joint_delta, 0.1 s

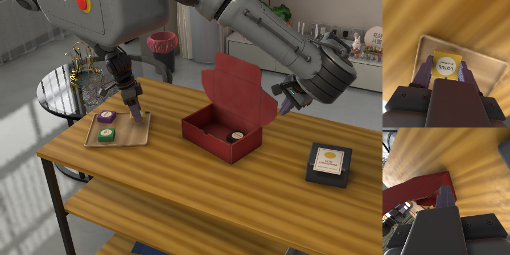R joints 29 49 -49 91 -60 -12 118, 451 -222 176, 12 45 -88, -16 -87 -47, 0. L joints 11 59 -67 100 -27 -32 58, 278 294 42, 16 -13 -98, -62 -78 0, 53. Torso joints 645. Base. Camera -628 -902 933, 59 60 -54, 69 -72 -4

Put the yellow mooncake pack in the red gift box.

R500502500500499501500501 L515501531555434452594496
